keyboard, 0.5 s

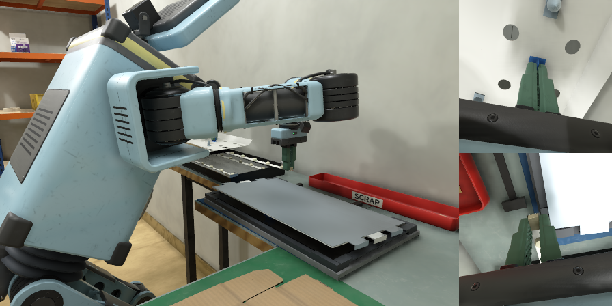R 182 260 971, 0 100 -2, -82 -1 -58, 11. L -71 230 1362, 0 100 0, 82 0 57, 0. Base. Camera 332, 0 22 98, 100 2 0

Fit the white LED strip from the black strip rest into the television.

R> a76 w84 e1 x3 L> x1
